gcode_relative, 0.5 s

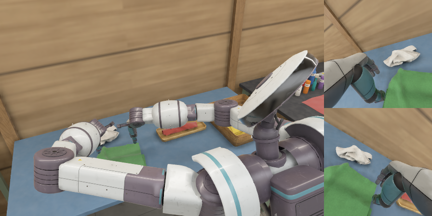R 833 245 926, 0 0 -100, 99 -13 0, 36, tips 21 30 153, 30 86 155, 6 86 154. L 825 482 945, 10 -5 -99, -88 -48 -7, 61, tips 22 -17 153, 30 -98 155, 6 -98 154. Base. Camera -343 499 1898, 78 -29 -55, -38 -93 -4

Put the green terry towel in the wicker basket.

T1 G91 G1 X-24.7 Y7.3 Z-5.9 A-0.2 B-0.1 C-1.0 S36.1
T2 G91 G1 X-6.1 Y-13.3 Z-17.0 A2.2 B2.1 C-17.7 S60.5
